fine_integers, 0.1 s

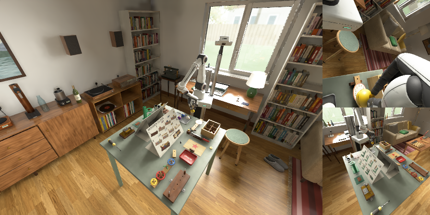R 435 0 178, 33 18 -93, -40 92 3, 0, tips 21 52 177, 23 82 178, 9 62 97, -14 58 86, -31 57 78. Base. Camera 1767 191 1064, -76 -34 -56, -40 92 -1
43481,-42,17816,-5568,27086,1509,0,2125,5211,17658,2282,8182,17818,923,6223,9742,-1443,5787,8615,-3076,5708,7835,0,0,0

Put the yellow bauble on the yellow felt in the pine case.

45586,4825,18211,-5685,26913,1716,0,2175,5607,17548,2293,7896,17738,914,6209,9712,-1468,5818,8578,-3024,5699,7834,-8,-3,-1
